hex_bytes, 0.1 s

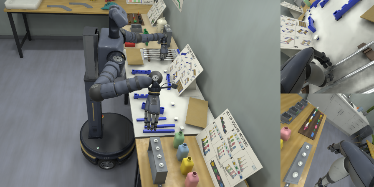R 139 878 859, 0 100 0, -5 0 -100, 96, tips 15 -12 123, 21 106 124, 4 106 125, -13 107 122, -28 104 102. L 301 1197 2021, 0 100 0, -7 0 100, 20, tips 15 -30 124, 24 -64 126, 6 -64 125, -10 -40 66, -21 -39 60. Base. Camera 1222, 5 63 77, 100 -8 0

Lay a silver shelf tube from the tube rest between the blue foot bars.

800800800800800800000800800800800800800800800800800800800800800800800800800800800800CEB8017EC8008008218008008137FE800800800800800800800800800
